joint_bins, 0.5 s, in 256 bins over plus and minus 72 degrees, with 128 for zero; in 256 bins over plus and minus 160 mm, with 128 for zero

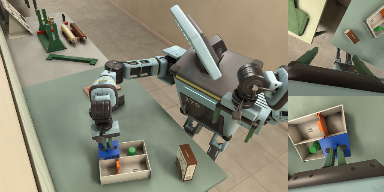R joints 122 26 -88 71 99 -94 -8, 598 -151 1028, -2 8 -100, 81 -58 -6, 10. L joints 1 136 63 105 138 -101 55, 362 236 1263, 0 0 -100, 0 -100 0, 110. Torso joints 425. Base. Camera 972 374 1843, -57 -51 -64, -69 72 4

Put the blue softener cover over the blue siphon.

126 128 127 129 127 129 129 1 128 128 128 128 128 128 128 255 128 128 128 128
